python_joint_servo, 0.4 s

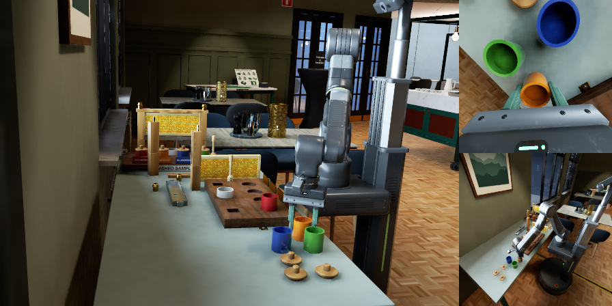R joints -64 47 85 0 48 5, 343 435 33, 0 0 -100, 85 -52 0, 51. Torso joints 448. Base. Camera 820 1559 503, -22 -95 -22, -98 21 4
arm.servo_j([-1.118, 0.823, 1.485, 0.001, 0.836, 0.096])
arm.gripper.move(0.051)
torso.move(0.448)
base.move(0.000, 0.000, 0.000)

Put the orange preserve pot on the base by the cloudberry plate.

arm.servo_j([-1.117, 0.786, 1.479, 0.001, 0.879, 0.094])
arm.gripper.move(0.041)
